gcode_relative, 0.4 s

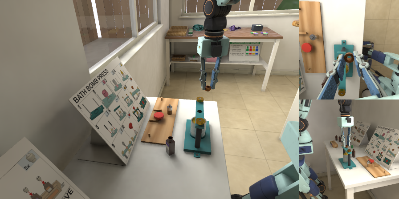R 328 -280 197, 0 -1 -100, -96 -28 1, 25. Base. Camera 387 431 533, 22 -83 -50, -97 -23 -5

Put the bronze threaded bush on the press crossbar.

G91 G1 X13.8 Y51.2 Z1.5 A0.3 B-0.1 C42.7 S0.4
